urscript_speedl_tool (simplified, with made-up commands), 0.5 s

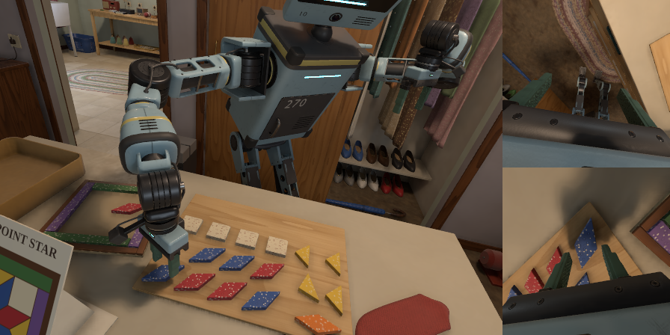R -135 537 423, 0 100 1, -76 0 65, 51. L 526 250 848, 0 100 0, -85 0 -52, 110. Base. Camera 1362, 6 53 85, 99 -11 0

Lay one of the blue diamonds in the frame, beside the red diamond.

right: speedl(in_tool([0.002, 0.001, 0.034, -0.01, 0.01, 0.00]), a=5)
right: rq_move(144)
left: speedl(in_tool([0.000, 0.000, 0.000, 0.00, 0.00, 0.00]), a=5)
left: rq_move(0)
set_base([0.000, 0.000, 0.000])
